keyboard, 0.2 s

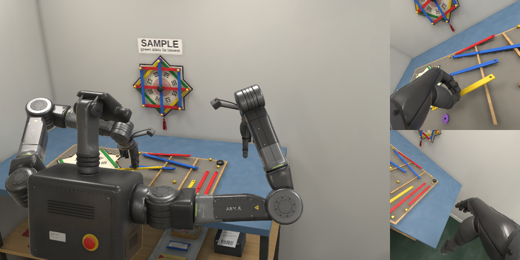R 157 576 1205, 0 100 0, 28 0 96, 96, tips 15 -12 123, 21 106 124, 4 106 125, -13 107 122, -28 104 102. L -258 774 1469, 6 100 -1, 10 -1 -100, 0, tips 15 -40 123, 22 -52 123, 6 -55 125, -10 -43 56, -22 -42 51. Base. Camera 853, -1 39 92, 100 3 0

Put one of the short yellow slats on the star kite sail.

L> a34 r2 w12 i1 q5
